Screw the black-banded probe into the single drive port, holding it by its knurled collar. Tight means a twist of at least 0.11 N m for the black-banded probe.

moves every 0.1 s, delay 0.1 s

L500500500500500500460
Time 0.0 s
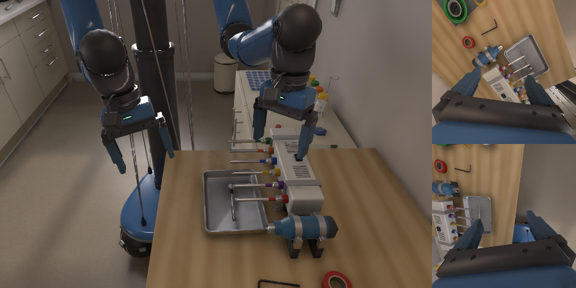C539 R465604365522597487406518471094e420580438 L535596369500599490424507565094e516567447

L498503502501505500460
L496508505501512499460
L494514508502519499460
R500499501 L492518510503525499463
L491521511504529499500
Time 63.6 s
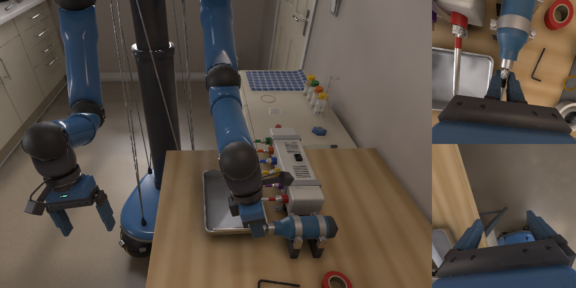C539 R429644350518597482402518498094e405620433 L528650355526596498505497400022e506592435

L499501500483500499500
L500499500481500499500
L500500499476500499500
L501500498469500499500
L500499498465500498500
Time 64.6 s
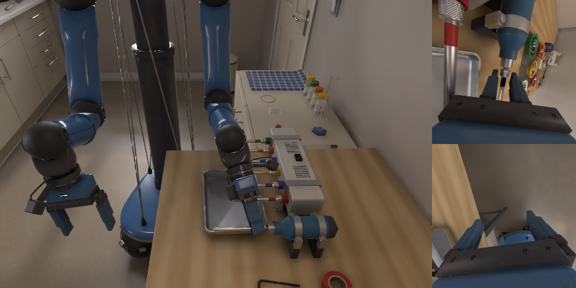C539 R429644350518597482402518498094e405620433 L528649353529565430503426433027e503629472

hold
hold
hold
L500499502
hold
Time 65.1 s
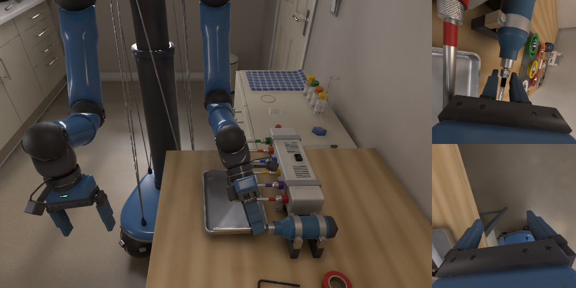C539 R429644350518597482402518498094e405620433 L528649353529565430503426433027e503629472

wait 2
L500500500500500500473
hold
L500499500
L500499500502500501500
L500501500511499501500
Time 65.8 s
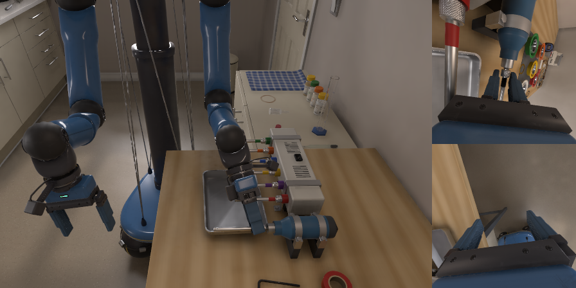C539 R429644350518597482402518498094e405620433 L528649353529565430503426433017e503630472

L500502501521499501500
L500502501526500501500
L500502501527500501500
L500501501527500502500
L500501501526500502500
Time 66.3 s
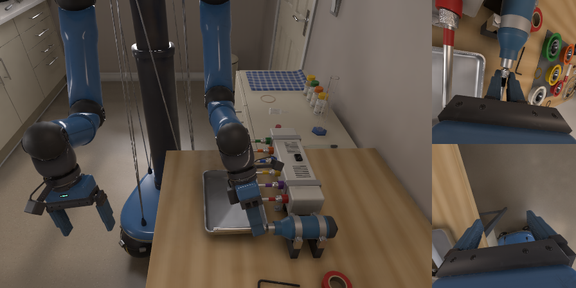C539 R429644350518597482402518498094e405620433 L528649354528587459504456410017e504618455

L500501501522501501500
L500501500518501500500
L500500500516500500500
L500500500510500501500
hold
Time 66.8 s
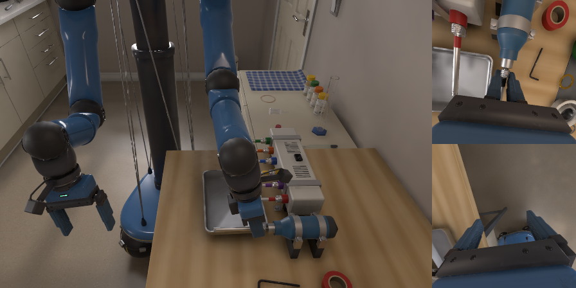C539 R429644350518597482402518498094e405620433 L528650355526596498505497400017e505593436

L500500500500500500500
hold
hold
hold
L500500499
hold
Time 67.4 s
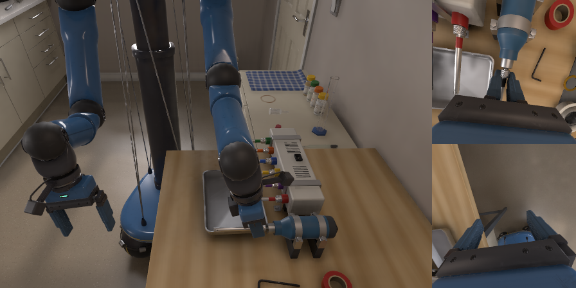C539 R429644350518597482402518498094e405620433 L528650355526597501505500400017e506590434

hold
L501500499500500500510
L501501498498500500500
L501501498492500500500
L501501498486500499500
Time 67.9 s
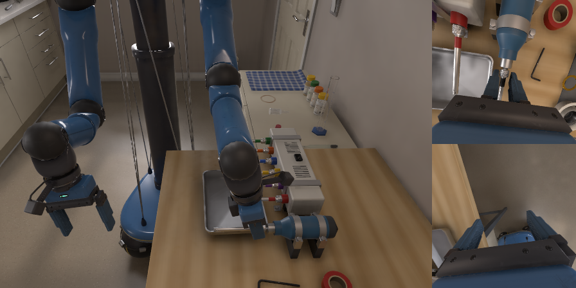C539 R429644350518597482402518498094e405620433 L528650354526597498505497400027e506591434

L501500499483500499500
L500499500482500499500
L500500500477500499500
L500500498469500499500
L500499498465500498500
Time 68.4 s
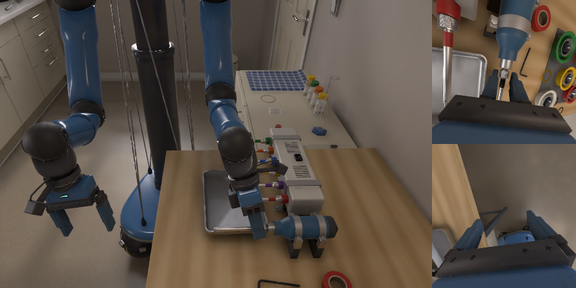C539 R429644350518597482402518498094e405620433 L528650354528589463505460409027e505613450

L500498499465500498500
L500497500476500499500
L500498500
hold
L500501499499500500500
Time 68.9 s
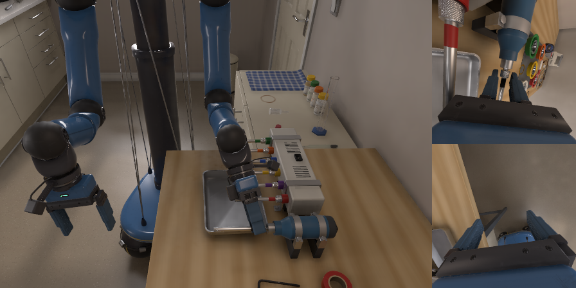C539 R429644350518597482402518498094e405620433 L528649353529566430504427432027e503629471

hold
hold
hold
hold
L499500501501501499473
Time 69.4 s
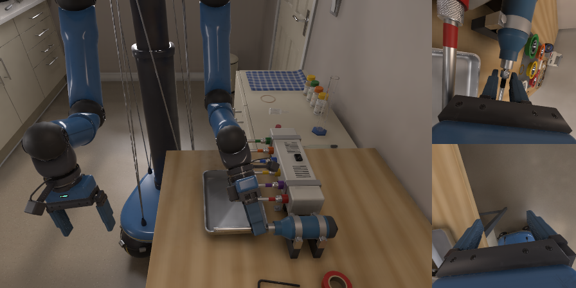C539 R429644350518597482402518498094e405620433 L528649353529565430504426433027e503629472

hold
hold
L500499500502500500500
L500500501511500501500
L500501501521500501500
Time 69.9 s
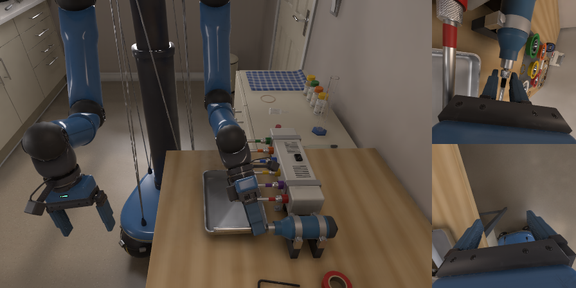C539 R429644350518597482402518498094e405620433 L528649353529568433503429430027e503629471

L500501501527500501500
L500502502528500501500
L500501502526500501500
L500501502525500501500
L500501502522500501500
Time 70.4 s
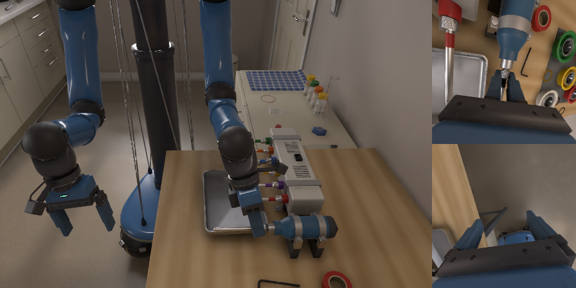C539 R429644350518597482402518498094e405620433 L528650354527593473504471404017e505613450

L500500501518500501500
L500500501516500501500
L500500501511500500500
hold
hold
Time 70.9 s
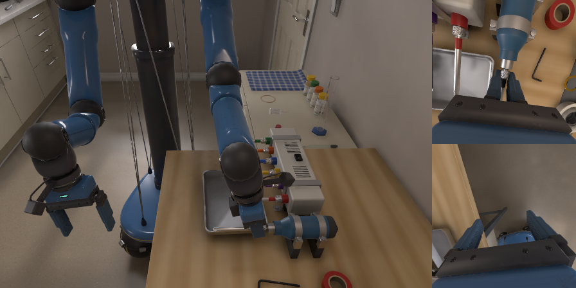C539 R429644350518597482402518498094e405620433 L528650355526597502504501400017e506590434

hold
L500499500499500500510
L500499500498500500500
L500499499492500500500
L500499499486500499500
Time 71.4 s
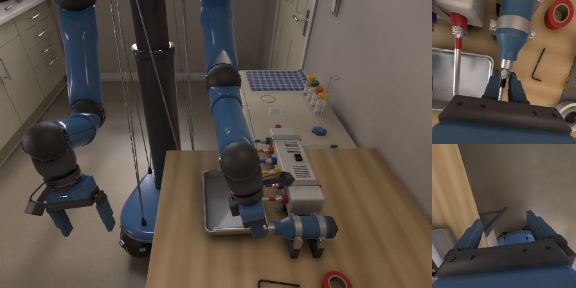C539 R429644350518597482402518498094e405620433 L528650355526597498504497400027e506591435

L500500500483500499500
L500499500482500499500
L500500499476500499500
L500500497468500498500
L500499498465500498500
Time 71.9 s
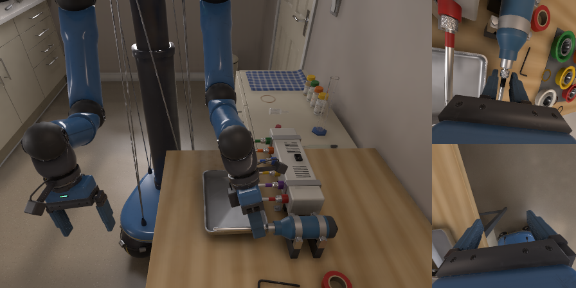C539 R429644350518597482402518498094e405620433 L528650354528588462504459409027e505614451

L500498499466501499500
L500498500477501499500
L500499500491500499500
hold
L500501499
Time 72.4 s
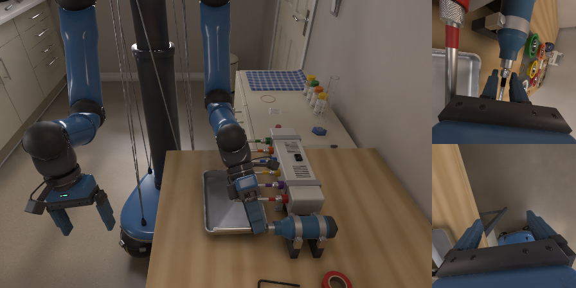C539 R429644350518597482402518498094e405620433 L528649354529565430502427432027e503629472

L500500500500500500473
hold
L500499501499499501500
hold
L500500500501500500500
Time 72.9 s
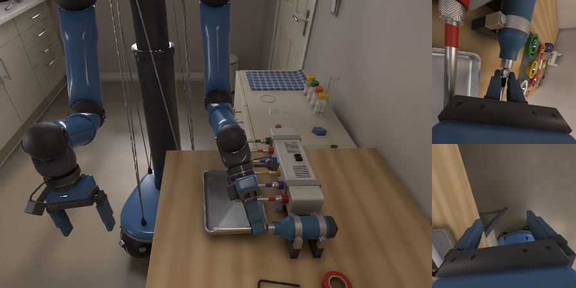C539 R429644350518597482402518498094e405620433 L528649353529565430503426433017e503630472

L500501500510500500500
L500502501521500501500
L500502501526500501500
L500502501527500501500
L500501501527500501500
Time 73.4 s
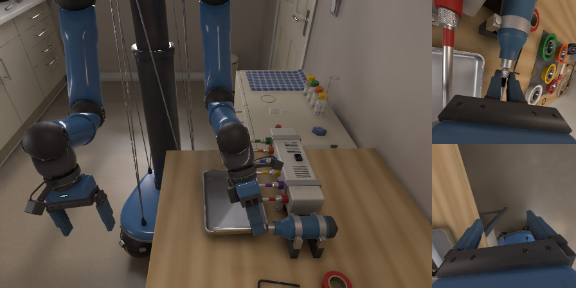C539 R429644350518597482402518498094e405620433 L528649354528584454504451413017e504622460

L500501501526500501500
L500501501522500501500
L500501500518501501500
L500500500517501501500
L500500500511500500500
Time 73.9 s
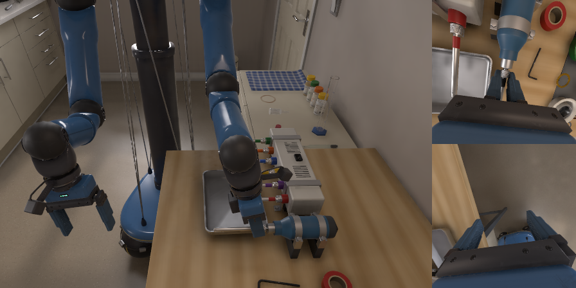C539 R429644350518597482402518497094e405620433 L528650355526596494505493400017e505599439

L500500500504500500500
hold
hold
L501500499499500500510
L501501499498500500500
